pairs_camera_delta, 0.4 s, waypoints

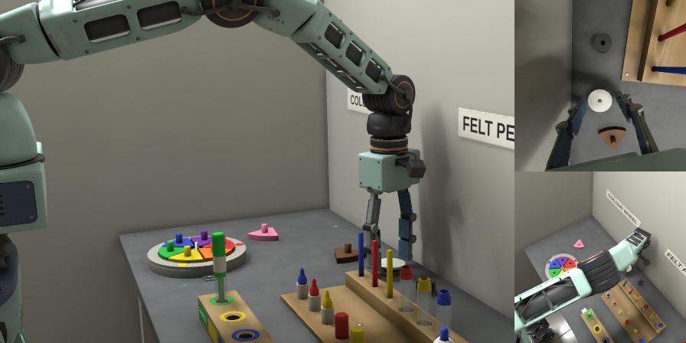R 233 143 1246, 5 98 20, -80 16 -58, 67. Base. Camera 1239, -5 -98 -20

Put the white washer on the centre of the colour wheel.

position x=+1 y=+2 z=+0 rotation rx=+0.1 ry=+0.1 rz=-0.2 grip=-40 | base forward=+0 left=+0 turn_left=+0.0
